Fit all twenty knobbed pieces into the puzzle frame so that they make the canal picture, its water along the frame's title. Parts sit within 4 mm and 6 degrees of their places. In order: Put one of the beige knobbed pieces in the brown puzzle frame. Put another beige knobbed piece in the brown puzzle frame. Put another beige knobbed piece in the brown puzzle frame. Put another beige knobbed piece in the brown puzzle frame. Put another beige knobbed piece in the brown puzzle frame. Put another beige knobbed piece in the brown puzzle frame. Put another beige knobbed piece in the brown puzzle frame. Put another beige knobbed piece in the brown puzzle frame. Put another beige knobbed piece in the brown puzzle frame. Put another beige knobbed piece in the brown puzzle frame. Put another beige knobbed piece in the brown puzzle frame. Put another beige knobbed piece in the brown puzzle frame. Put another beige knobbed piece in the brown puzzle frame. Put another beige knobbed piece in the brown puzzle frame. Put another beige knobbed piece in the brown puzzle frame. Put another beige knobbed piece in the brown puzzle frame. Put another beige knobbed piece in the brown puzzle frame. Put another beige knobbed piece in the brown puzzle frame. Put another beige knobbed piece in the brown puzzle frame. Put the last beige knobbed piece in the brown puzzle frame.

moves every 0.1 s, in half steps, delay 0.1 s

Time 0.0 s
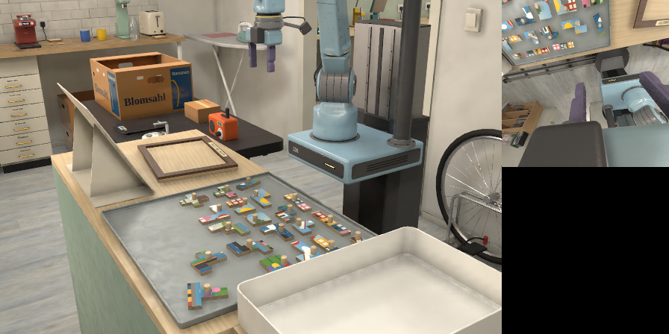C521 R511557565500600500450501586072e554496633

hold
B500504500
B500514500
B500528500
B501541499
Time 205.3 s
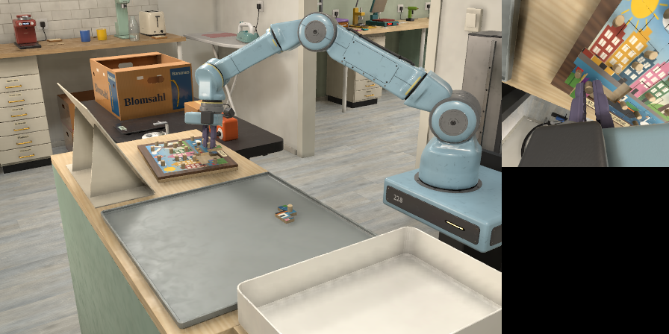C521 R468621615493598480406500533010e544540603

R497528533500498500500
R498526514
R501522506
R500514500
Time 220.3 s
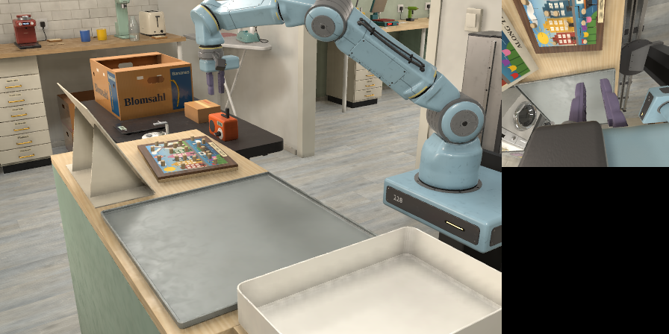C521 R472580608500600500585500552021e546527573

hold
hold
hold
hold
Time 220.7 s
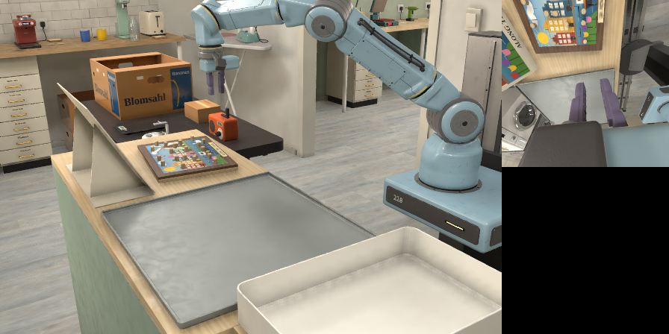C521 R472580608500600500585500552021e546527573

hold
hold
hold
hold
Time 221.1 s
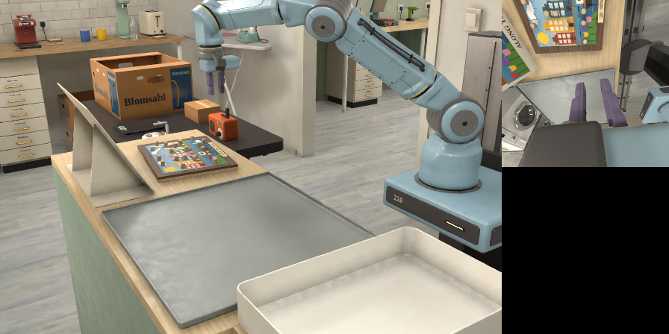C521 R472580608500600500585500552021e546527573

done
